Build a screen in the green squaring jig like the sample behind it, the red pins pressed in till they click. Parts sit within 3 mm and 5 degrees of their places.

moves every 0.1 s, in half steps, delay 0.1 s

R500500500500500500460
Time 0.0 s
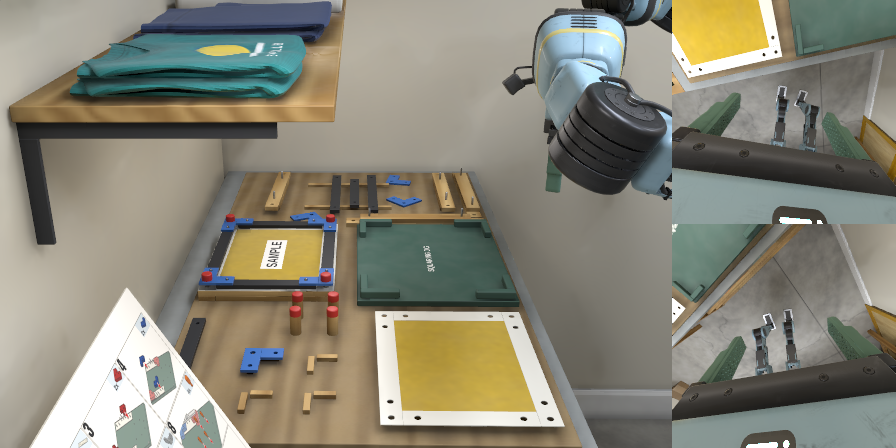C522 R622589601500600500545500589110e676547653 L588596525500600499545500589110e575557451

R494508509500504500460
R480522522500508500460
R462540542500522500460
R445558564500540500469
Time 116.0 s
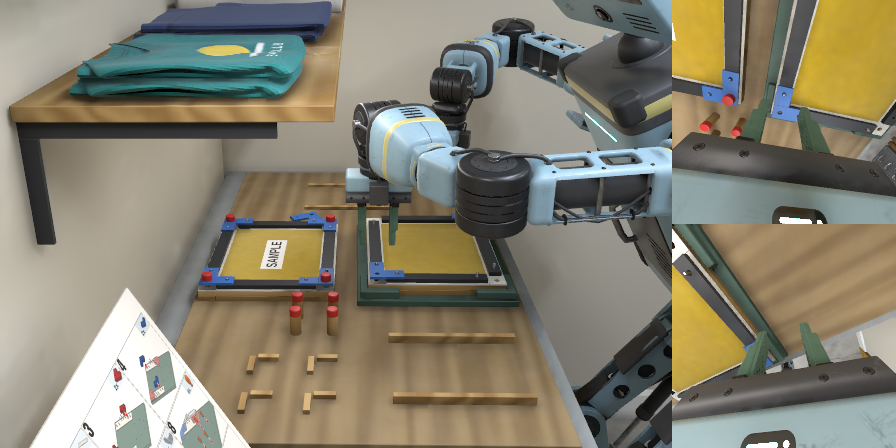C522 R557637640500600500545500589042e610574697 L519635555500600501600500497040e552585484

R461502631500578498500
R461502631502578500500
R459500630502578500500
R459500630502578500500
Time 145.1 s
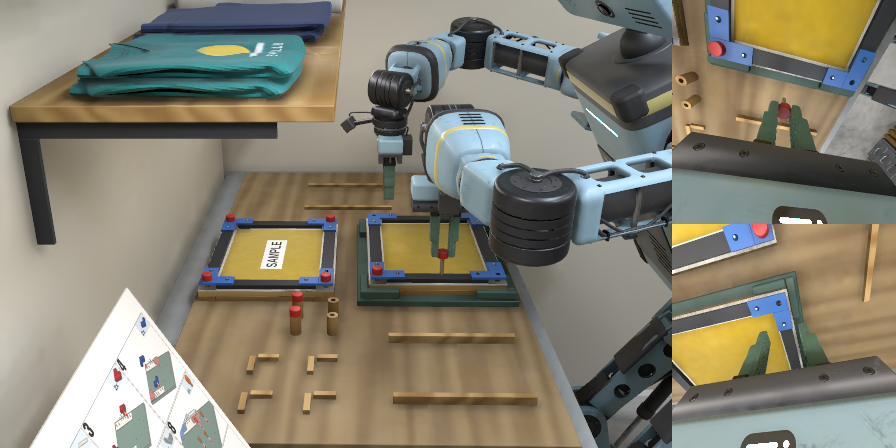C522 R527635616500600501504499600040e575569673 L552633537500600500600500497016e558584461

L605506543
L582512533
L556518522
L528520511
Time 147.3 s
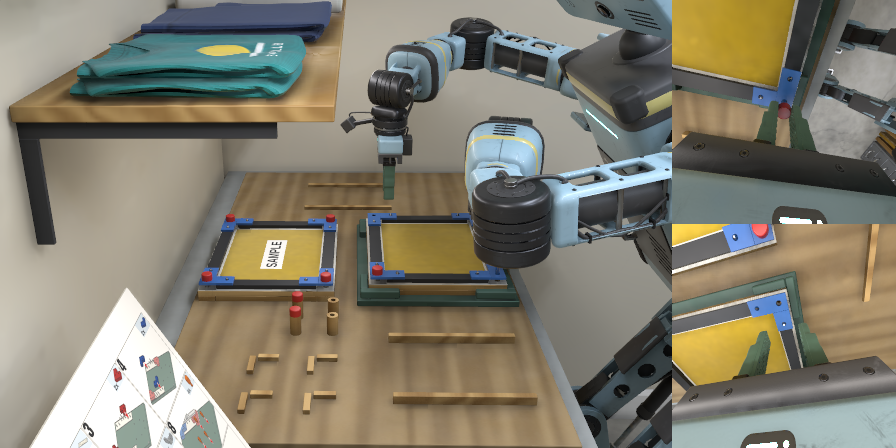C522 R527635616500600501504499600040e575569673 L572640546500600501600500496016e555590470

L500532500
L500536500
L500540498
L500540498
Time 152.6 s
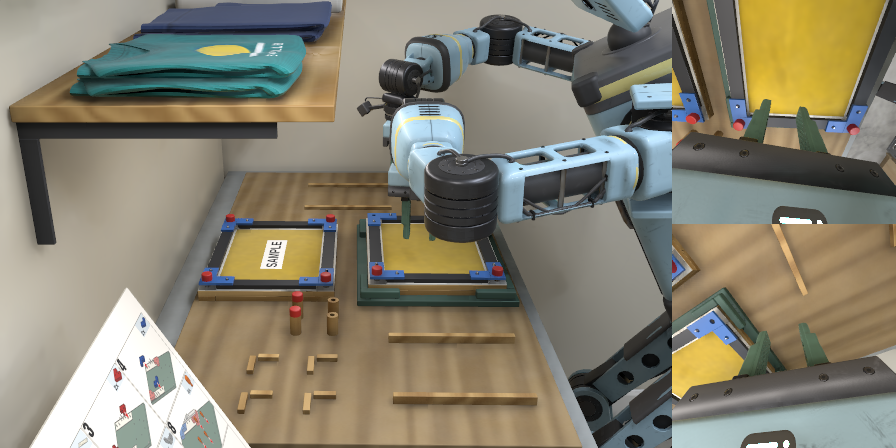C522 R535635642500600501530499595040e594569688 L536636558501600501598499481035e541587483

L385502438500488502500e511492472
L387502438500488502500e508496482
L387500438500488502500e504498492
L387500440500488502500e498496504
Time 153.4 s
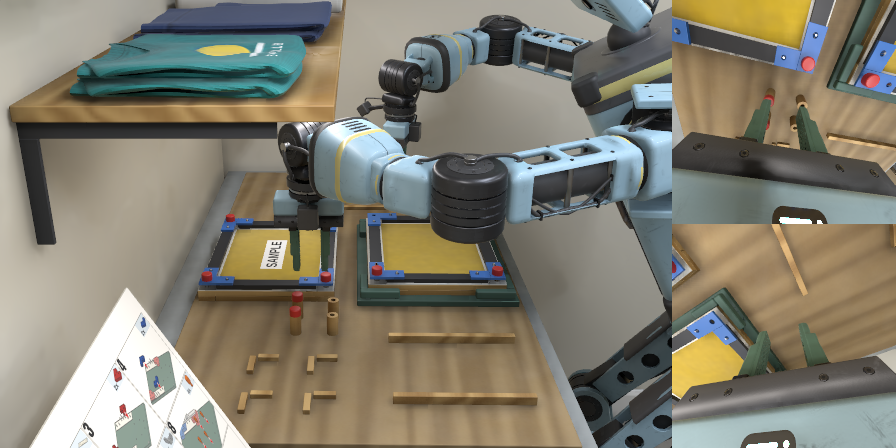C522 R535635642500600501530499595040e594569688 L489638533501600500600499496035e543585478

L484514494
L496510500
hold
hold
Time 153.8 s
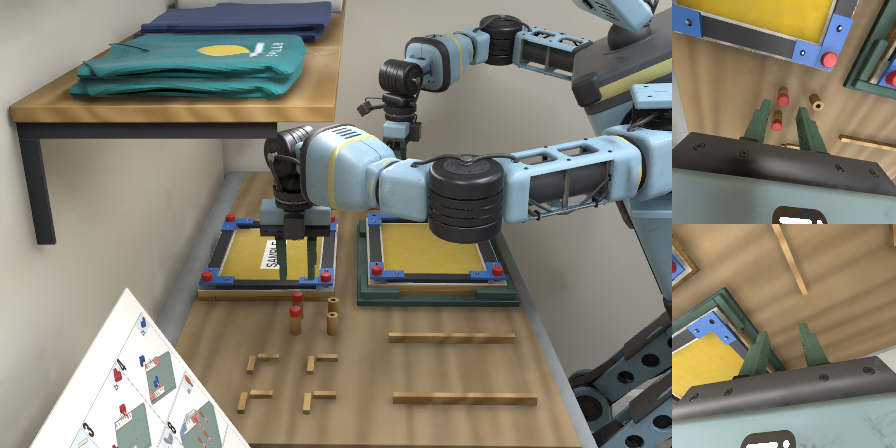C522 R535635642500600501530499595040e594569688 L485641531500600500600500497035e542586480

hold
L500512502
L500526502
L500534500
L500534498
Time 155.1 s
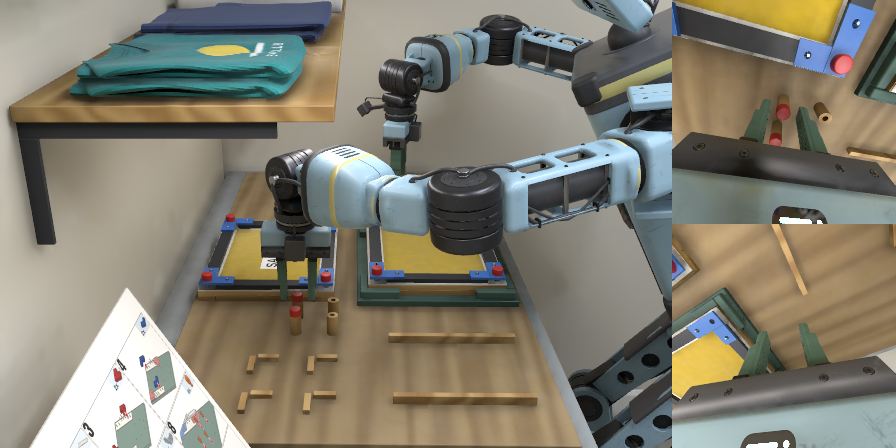C522 R535635642500600501530499595040e594569688 L485650531500600500600500497034e543590480

L500500500
hold
R500500502 L500498500
R506500518 L500486500
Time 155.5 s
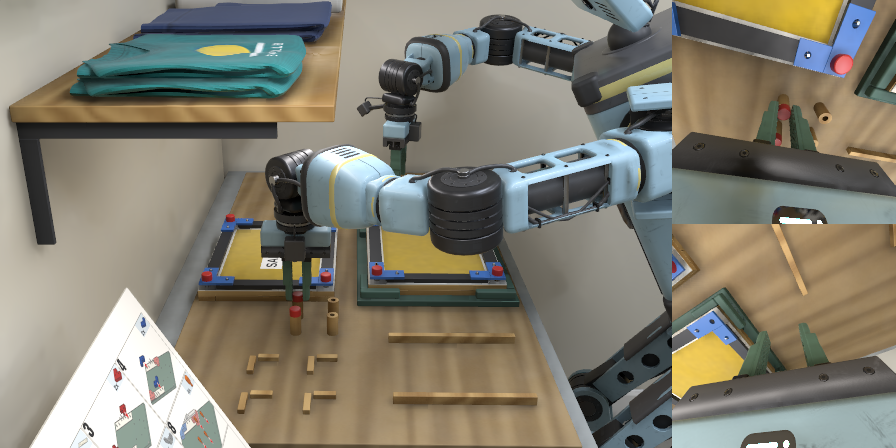C522 R535635642500600501530499595040e594569688 L485650531500600500600500497017e543590480

R513500538 L500470500
R519500562 L500454500
R524500578 L500446502
R521500568 L504450508
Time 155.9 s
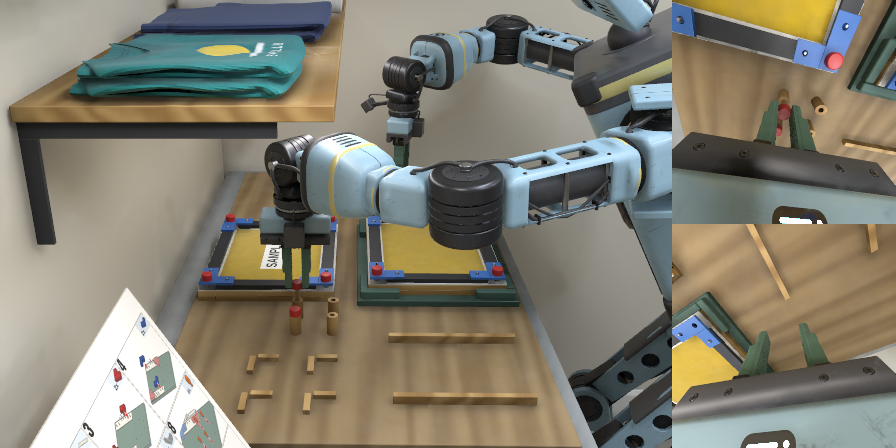C522 R539635654500600501530499595040e602570695 L485641531500600500600500497017e542587480

R517500548 L508456520e496474506
R509500524 L521466552
L536476585
L546488607
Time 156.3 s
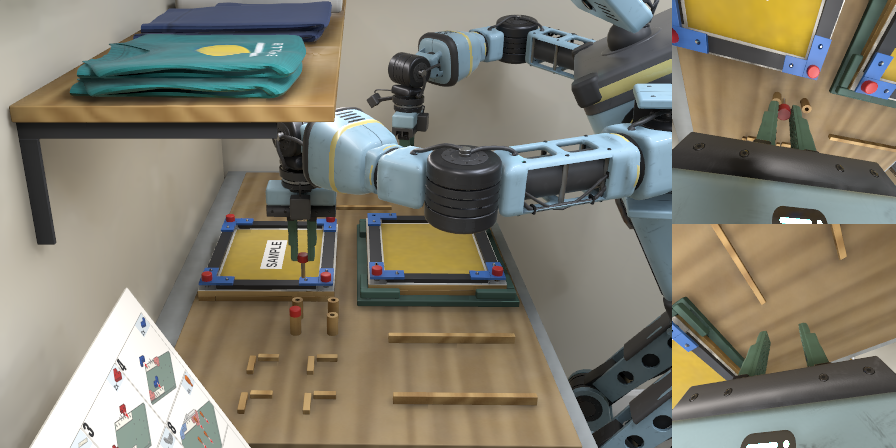C522 R541635660500600501530499595040e606571699 L488634539500600500600500497017e541583482

L550496615
L552500617e483498570
L550500617e486496578
L550500617e490498582
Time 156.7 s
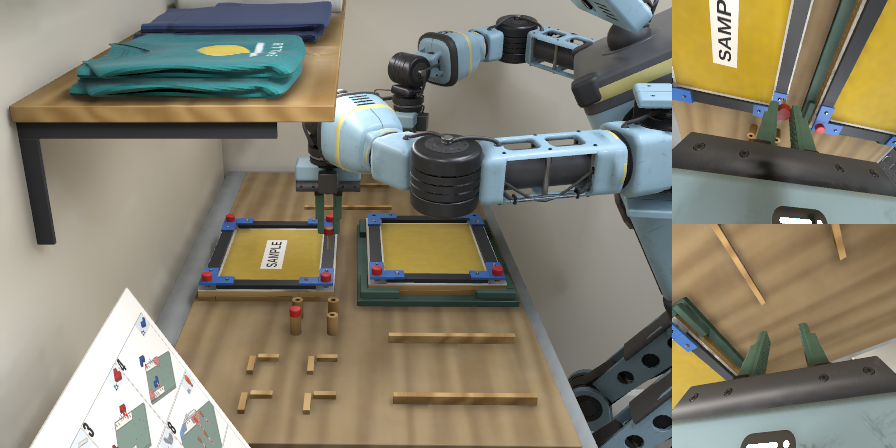C522 R541635660500600501530499595040e606570698 L501633567500600500600500497017e537583500

L550502617e494500588
L550500617e500500590
L550500617e506502596
L550500615e512498600
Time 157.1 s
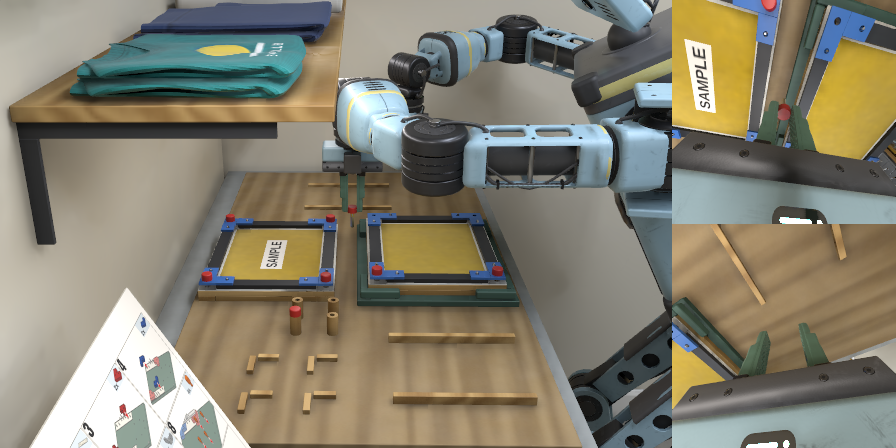C522 R541635660500600501530499595040e606571698 L511633590500600500600500497017e536583515

L548502611e518496602
L540508593
L529514569502502500500
L517516538
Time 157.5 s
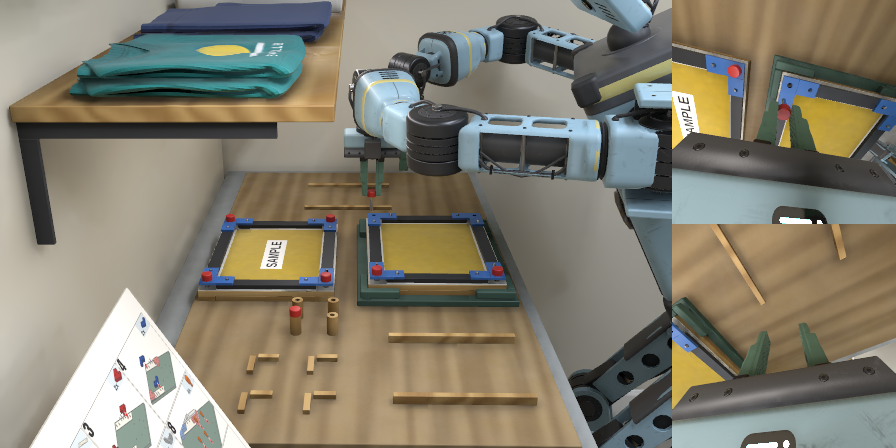C522 R541635661500600501530499595040e606571698 L520634612500600500600500496017e540583536

L506516514
L500510502
hold
hold
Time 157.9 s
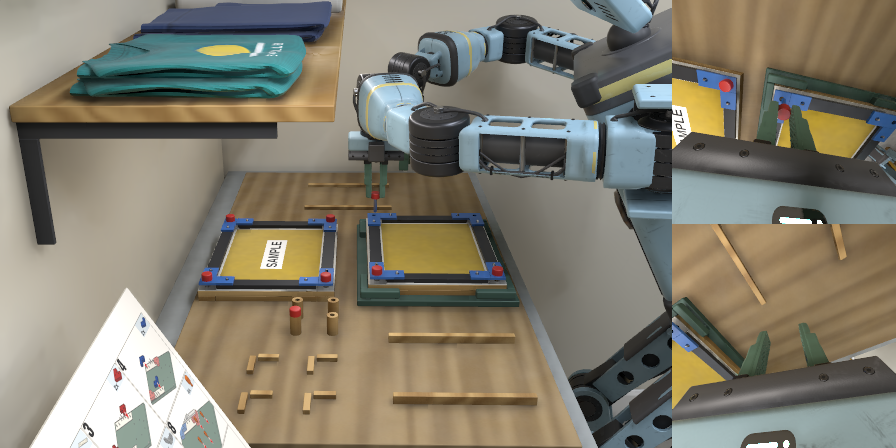C522 R541635660500600501530499595040e606571698 L522637615501600501600499496017e542585541

L500500500
L498504498498498500500
L496508498
L498510498
L500510500
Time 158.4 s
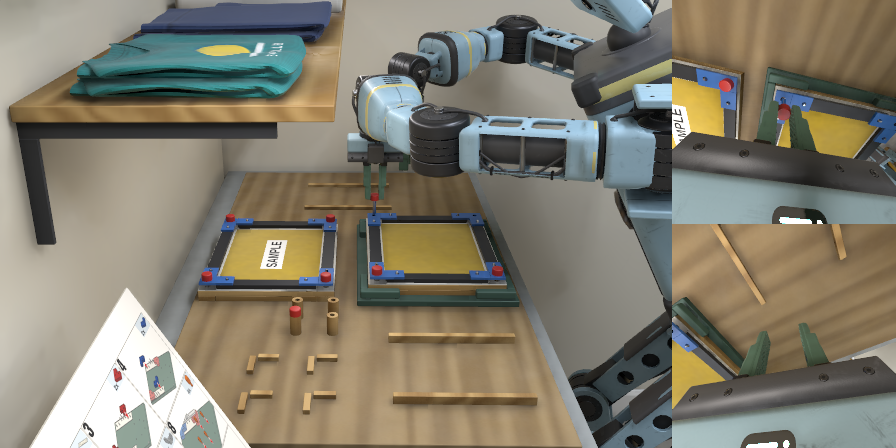C522 R541635660500600501530499595040e606571699 L521638615501600500600499497017e542585541

L500510500
L500512500
L500510500502500500500
hold
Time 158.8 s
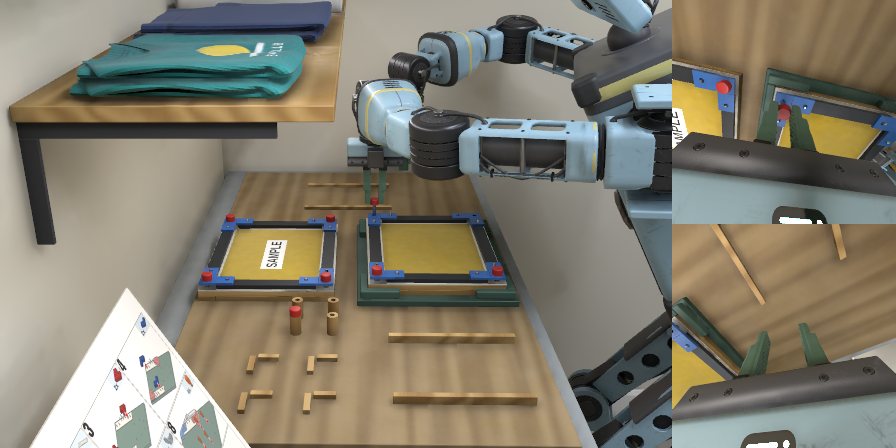C522 R541635660500600501530499595040e606571699 L522640615501600500600499497017e542586541

hold
L500502500
L500512500
L500524500
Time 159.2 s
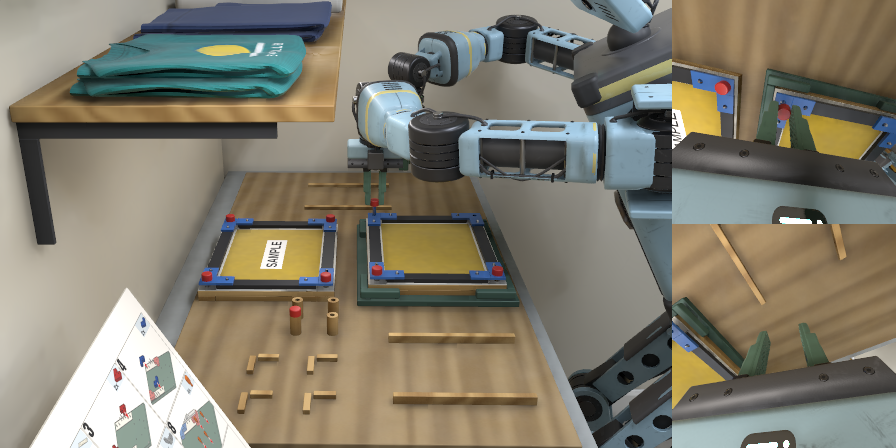C522 R541635660500600501530499595040e606571699 L522641615501600501600499497016e542587540

L500532500
L502534502
L502540500
L502546500
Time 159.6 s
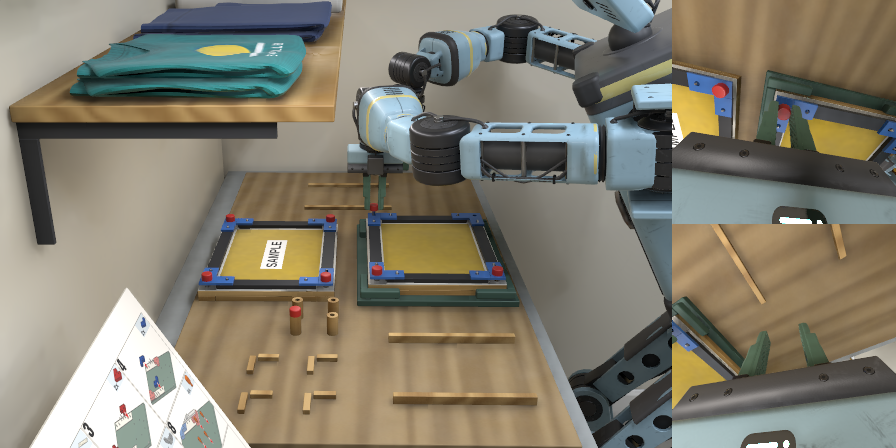C522 R541635660500600501530499595040e606571698 L521644615500600501600500497017e542589541

L502540498
L502524500
L502512500
L502502500e500492502
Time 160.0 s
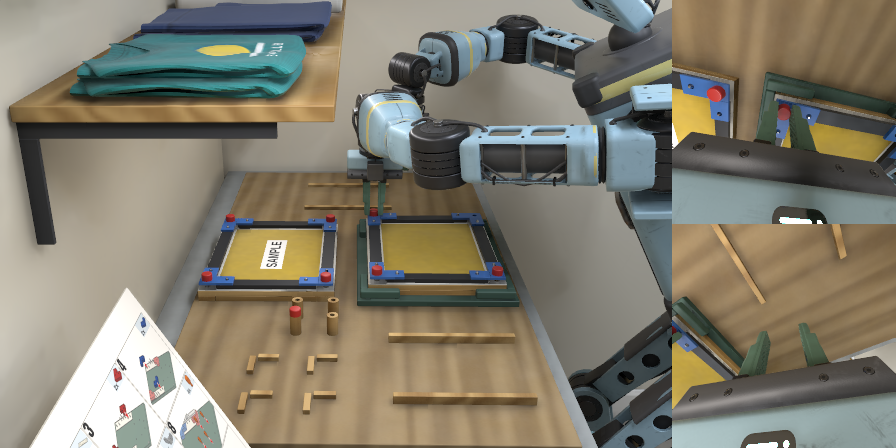C522 R541635660500600501530499595040e606571698 L521646615500600501600500497017e542590541

L502500500
L502498500
hold
hold
L502498500498500500518
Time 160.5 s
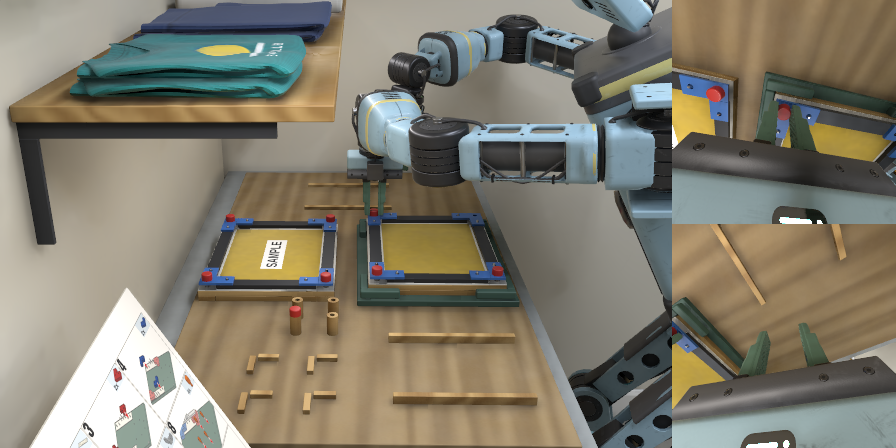C522 R541635660500600501530499595040e606570698 L521646615500600501600500497017e542589541

hold
hold
hold
L498498498
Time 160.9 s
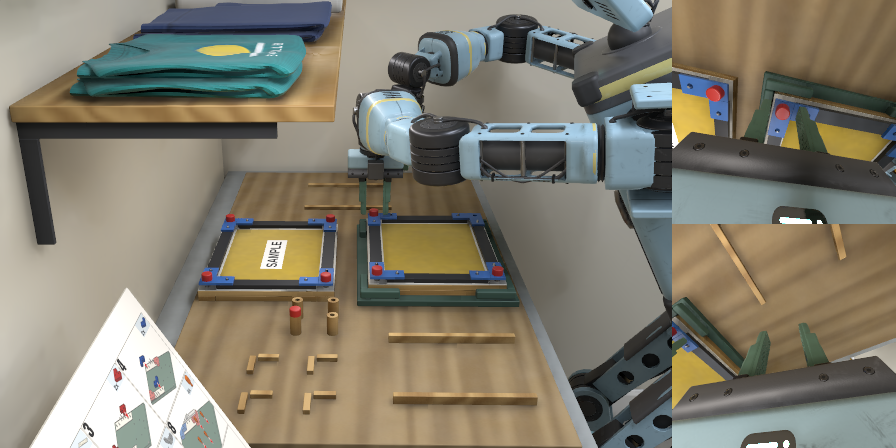C522 R541635660500600501530499595040e606570698 L522646615500600500600500497035e542589541

L496482496
L494466486502500500500
L481462452
L468468415
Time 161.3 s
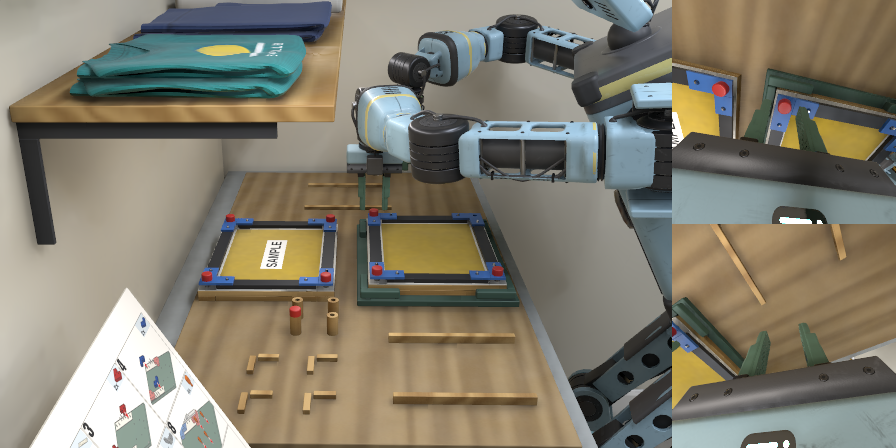C522 R541635661500600501530499595040e606570698 L521641613500600501600500496035e540587536

L460480393
L458492385e482494398
L458500383e490494398
L456498383e496496404
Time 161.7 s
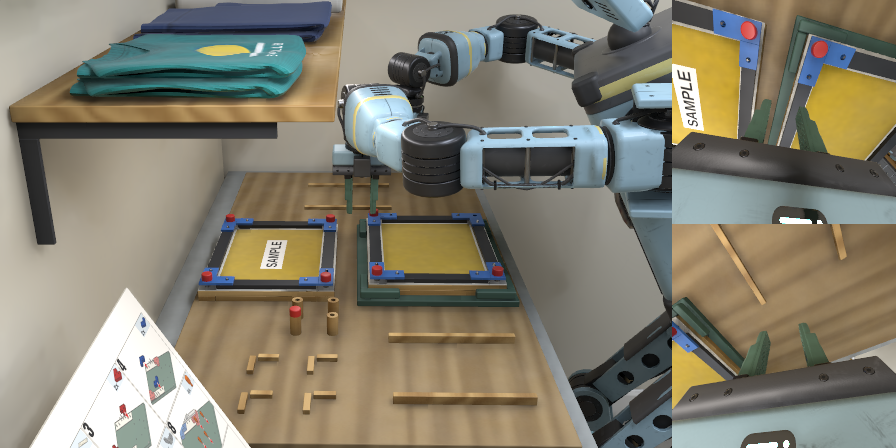C522 R541635660500600501530499595040e606570698 L512638589500600501600500497035e536585513

L456500383e504500406
L455500381e508498412
L457498381
L458498383498500498500
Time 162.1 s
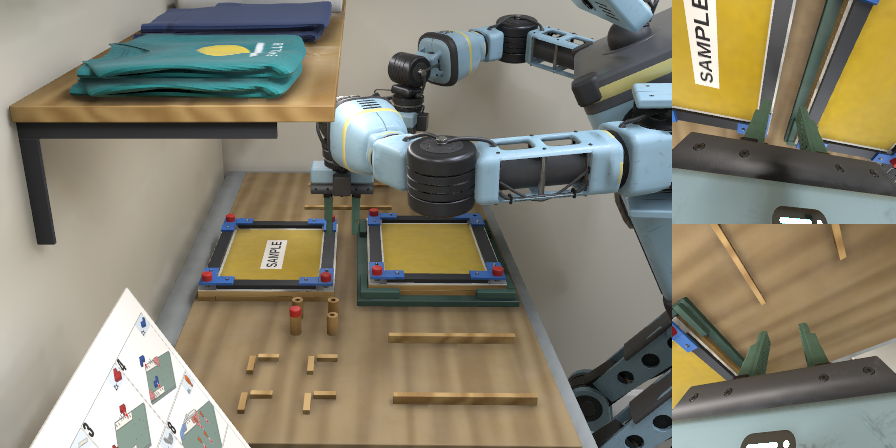C522 R541635660500600501530499595040e606571698 L502637563500600501600500497035e538585492

L456498385
L456500383
L458500383e523492440
L460500389
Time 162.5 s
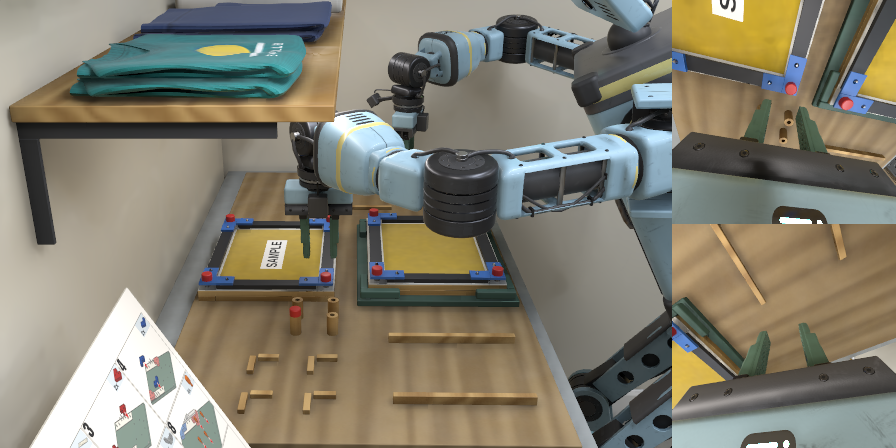C522 R541635660500600501530499595040e606570698 L492637538501600500600499496035e543585478

L464504409
L475514431
L485516460
L494514484
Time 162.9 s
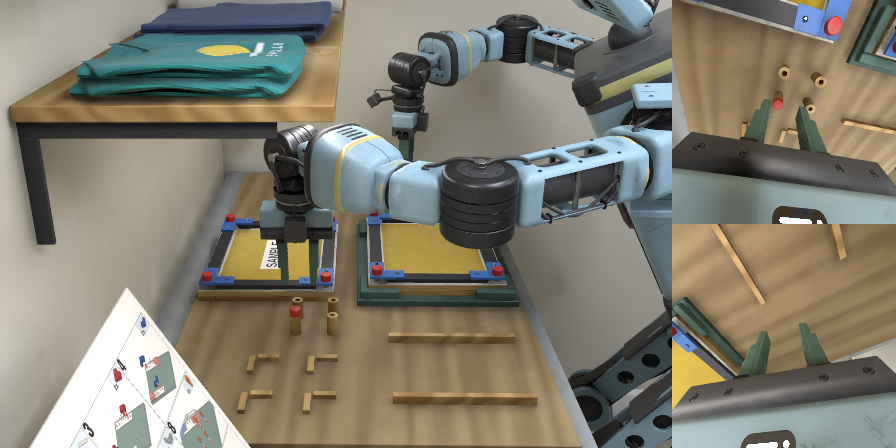C522 R541635660500600501530499595040e606570698 L486638521501600500600499496035e546585473

L498510498
hold
hold
hold
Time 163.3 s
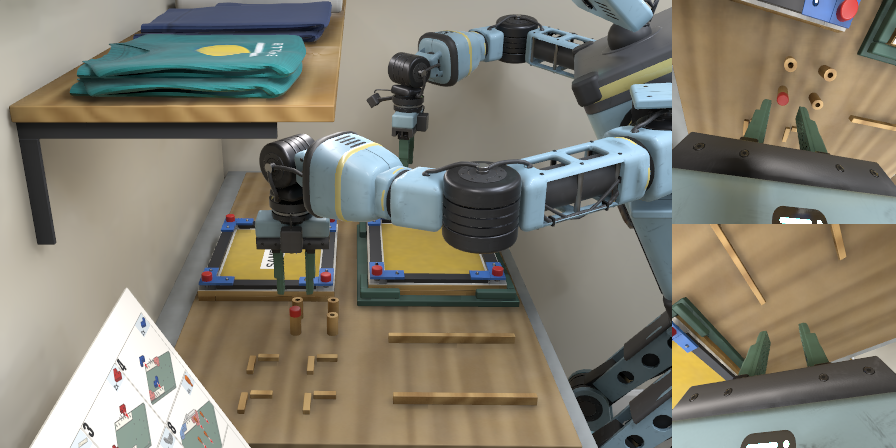C522 R541635660500600501530499595040e606570698 L485641519501600500600499497035e546586472

L500512500
L500526500
L498536500500500502500
L498534500
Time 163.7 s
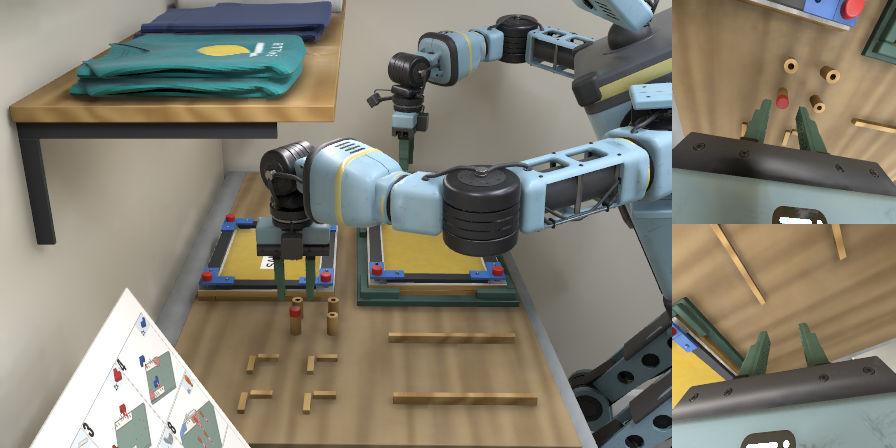C522 R541635660500600501530499595040e606570698 L485644519501600500600499497035e546587472

L500528500
L498520500
L500512500
hold
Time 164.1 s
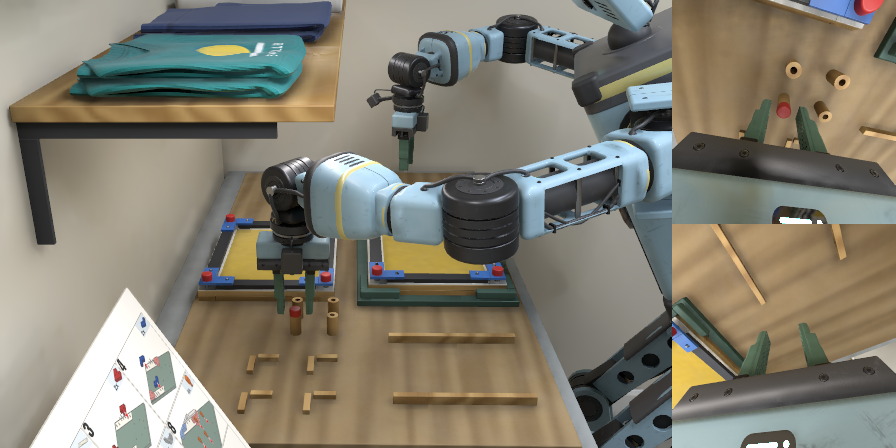C522 R541635660500600501530499595040e606570698 L485650519500600500600500497035e546590473

hold
L500498500500500500466
hold
hold
hold
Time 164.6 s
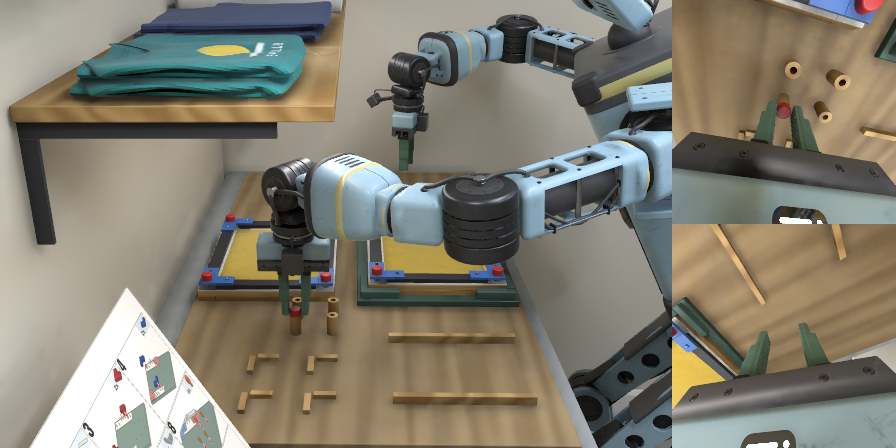C522 R541635660500600501530499595040e606570698 L485650519500600500600500497017e546590472

L500498500
L500486500
L500470500e498482498
L500456500e498474498
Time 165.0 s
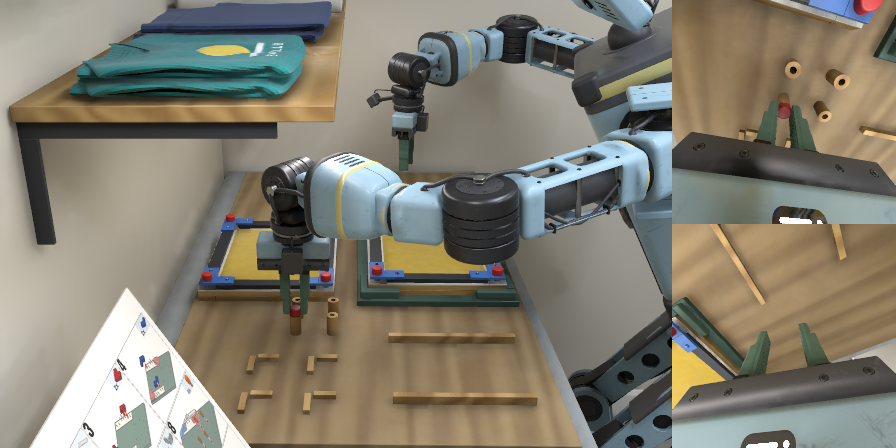C522 R541635660500600501530499595040e606570698 L484649519500600500600500497017e546589472

L502448502
L506448508
L516456518
L543466547
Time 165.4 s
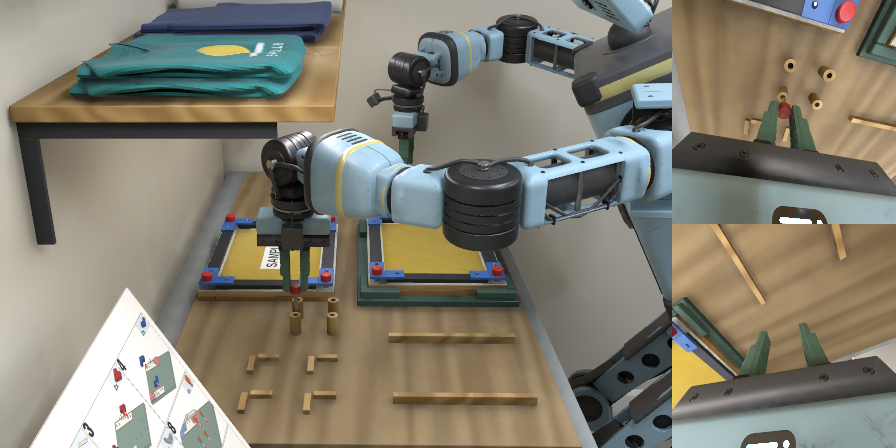C522 R541635660500600501530499595040e606570698 L485638519500600500600500496016e546584472

L572478577
L588490592e494496510
L592500598e488498522
L592502600e485502532
